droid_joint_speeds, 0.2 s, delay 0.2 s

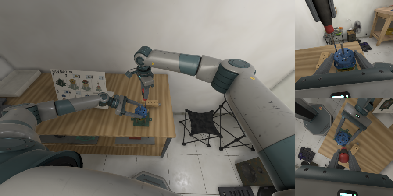R joints 84 -6 -92 78 -96 87 -46, 567 168 1111, 0 0 -100, 77 63 0, 31. L joints 31 57 -63 99 125 -33 96, 531 188 973, 23 -85 -47, -97 -26 0, 83. Torso joints 924. Base. Head 16 51. Camera 129 25 1644, 61 18 -78, 28 -96 0

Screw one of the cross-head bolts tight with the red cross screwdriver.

[-0.01, -0.01, 0.02, -0.02, 0.00, 0.02, 0.68, 1.00, 0.00, 0.00, 0.00, 0.00, 0.00, 0.00, 0.00, 0.43, 0.000, 0.000, 0.000, 0.00, 0.00, 0.00]
